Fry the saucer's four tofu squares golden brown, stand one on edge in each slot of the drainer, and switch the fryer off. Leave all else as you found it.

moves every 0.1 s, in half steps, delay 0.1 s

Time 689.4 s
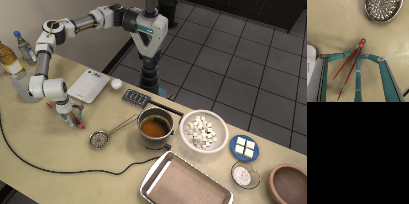C555 R406761393500600500436500423016t500469699i506504698m496504699e384685480

R499462504492500490500
R496446507488500486500
R493424510483500480500
R489410512477500474500
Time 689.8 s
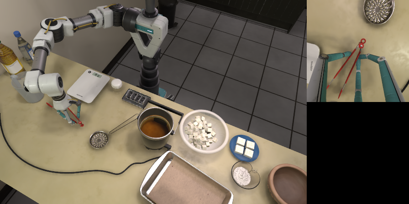C555 R405753393507599493436500423016t500469699i506504698m496504699e379684485

R487400515476500470500e454494569
R484398518474500469500e454498574
R481398521473500467500
R479402524473500467500
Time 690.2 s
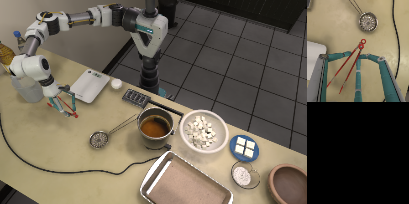C555 R403736395525594478436500424016t500469699i506504698m496504699e371683498

R476410524473500467500
R473418527473500467500
R472428528473500467500
R469436531473500467500
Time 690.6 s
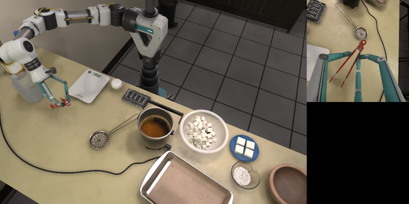C555 R399721398543583464435500424016t500469699i505504698m496504699e365687510

R467442530473500467500
R472444528474498469500
R478440521477498474500
R488430513482500478500e493512529
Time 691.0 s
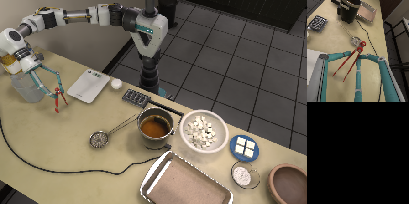C555 R395710402557567452436500423016t500469699i505504698m496504699e360693520

R500416503487500485500e500492508
R513402495491500489500e506476487
R523390486e514460467
R530382479
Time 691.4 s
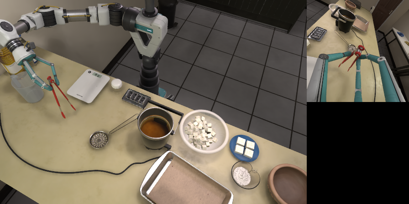C555 R395694401562559448436500423016t500469699i505504698m496504699e361689519

R534376477
R537374477
R536378478
R533386479
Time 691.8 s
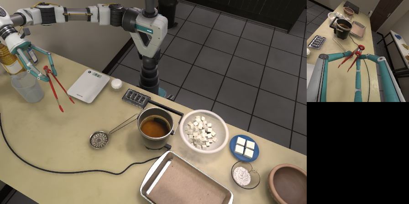C555 R401673397562559448436500423016t500469699i505504698m496504699e367678509

R529402480
R525418485
R518440489
R513458495
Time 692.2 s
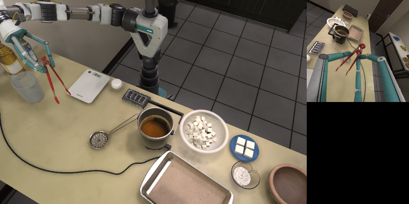C555 R405659394562559448436500423016t500469699i505504698m496504699e373669502

R507478498
hold
hold
hold
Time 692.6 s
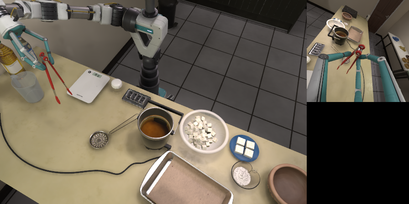C555 R405656393562559448436500423016t500469699i505504698m496504699e374668500

hold
B498504501
B495511504
B492520506
